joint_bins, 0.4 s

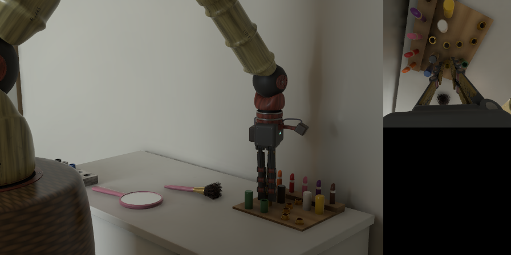R joints 7 39 31 69 0 40 -121, 700 -78 43, 1 -1 -100, -91 -41 0, 18. Torso joints 248. Base. Camera -308 -874 477, 67 71 -21, 73 -69 -1

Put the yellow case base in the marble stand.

127 118 127 133 128 133 129 15 128 128 128 128
